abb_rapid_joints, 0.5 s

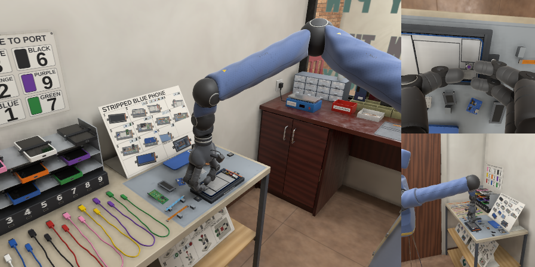R joints 110 18 -114 104 -69 14 78, 731 1 26, 0 0 -100, -11 99 0, 12, tips 0 -18 159, 15 18 161, -15 15 160. Torso joints 569. Base. Camera 84 557 636, 69 -58 -42, -65 -76 -1
MoveAbsJ [109.9,18.4,-113.9,103.7,-69.0,13.8,77.6], vmax, fine, tool0;
g_MoveTo 11.9;
Set_thumb [0.0,-17.9,158.5];
Set_index [15.2,17.6,160.7];
Set_middle [-15.2,15.5,159.6];
Set_torso [569.2];
Set_base [0.0,0.0,0.0];

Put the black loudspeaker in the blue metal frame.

MoveAbsJ [111.7,20.7,-116.2,103.5,-67.7,15.1,64.9], vmax, fine, tool0;
g_MoveTo 19.4;
Set_thumb [0.0,-21.8,158.5];
Set_index [15.2,20.4,160.4];
Set_middle [-15.2,19.8,159.9];
Set_torso [570.4];
